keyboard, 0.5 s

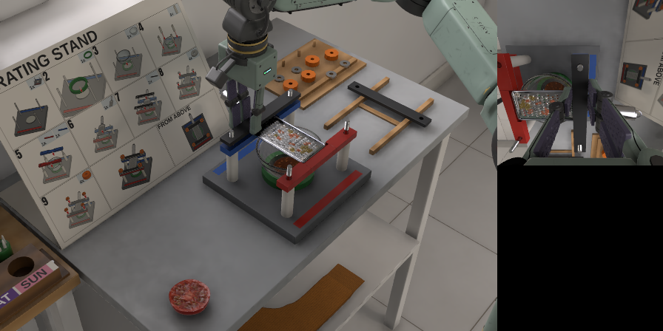R 1 748 915, 0 100 0, -74 0 67, 23. Base. Camera 882, 0 68 73, 100 0 0

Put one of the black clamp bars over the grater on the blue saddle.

> f9 x23
